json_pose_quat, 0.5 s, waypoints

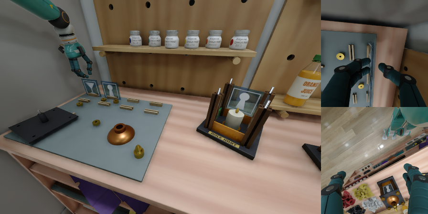R 269 -327 386, 0 0 -100, 0 100 0, 126, tips 0 -75 146, 12 74 147, -12 74 147. L 335 770 139, 17 9 -98, 86 47 20, 17, tips 0 17 146, 12 -17 147, -12 -17 147. Base. Head 45 32. Camera 171 63 317, 60 60 -53, 71 -71 0
{"right": {"position": [0.269, -0.327, 0.386], "rotation": [0.000, -0.001, 1.000, 0.001], "gripper": 0.126, "thumb": [0.000, -0.075, 0.146], "index": [0.012, 0.074, 0.147], "middle": [-0.012, 0.074, 0.147]}, "left": {"position": [0.335, 0.770, 0.139], "rotation": [0.050, 0.509, 0.855, 0.085], "gripper": 0.017, "thumb": [0.000, 0.017, 0.146], "index": [0.012, -0.017, 0.147], "middle": [-0.012, -0.017, 0.147]}, "base": [0.000, 0.000, 0.000], "head": [0.785, 0.559]}

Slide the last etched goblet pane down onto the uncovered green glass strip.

{"right": {"position": [0.270, -0.326, 0.386]}, "left": {"position": [0.334, 0.770, 0.105], "rotation": [0.055, 0.505, 0.858, 0.083], "thumb": [0.000, 0.018, 0.146]}, "head": [0.783, 0.559]}
